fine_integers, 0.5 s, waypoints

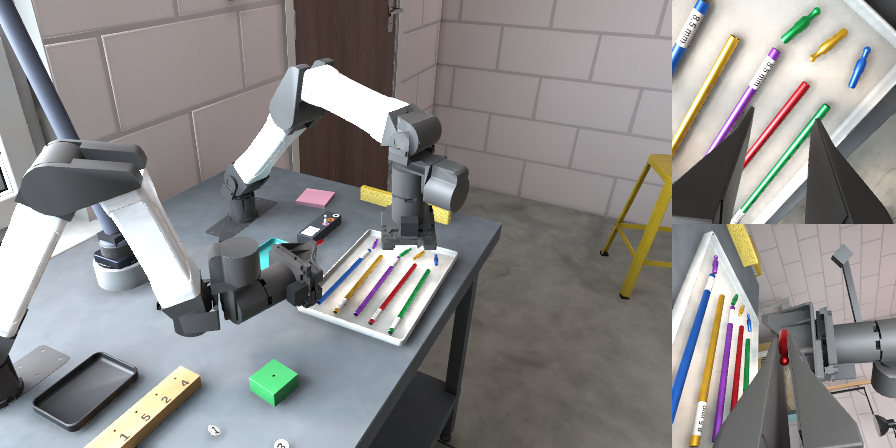R 351 107 107, 33 94 -1, 6 -1 100, 7. L 475 254 70, -1 13 -99, 92 38 4, 42. Camera 740 -556 581, -40 78 -49, 89 45 0
35149,10738,10677,4111,20621,20639,691,47529,25421,6972,-16977,-25386,-1628,4168

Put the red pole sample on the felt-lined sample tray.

35149,10739,10673,4113,20623,20638,0,48814,25875,4217,-21639,-20840,-1480,4169
